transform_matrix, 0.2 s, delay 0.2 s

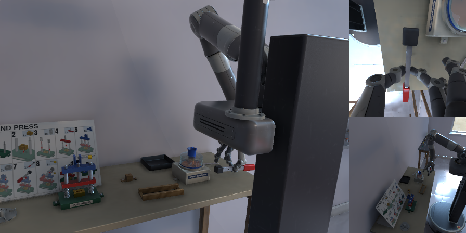R 411 -217 86, 6 -3 -100, 100 1 6, 5, tips 0 -16 175, 30 95 176, 0 13 177, -30 98 175. Base. Camera -539 572 558, 88 -44 -20, -43 -90 5
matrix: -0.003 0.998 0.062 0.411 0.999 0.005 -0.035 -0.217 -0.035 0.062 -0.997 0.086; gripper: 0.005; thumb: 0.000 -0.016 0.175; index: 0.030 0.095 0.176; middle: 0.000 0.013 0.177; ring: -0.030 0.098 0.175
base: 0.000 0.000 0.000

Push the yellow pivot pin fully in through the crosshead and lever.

matrix: 0.164 0.985 0.049 0.402 0.985 -0.162 -0.056 -0.143 -0.047 0.057 -0.997 0.143; gripper: 0.000; thumb: 0.000 0.013 0.160; middle: 0.000 -0.028 0.151; ring: -0.030 0.097 0.176
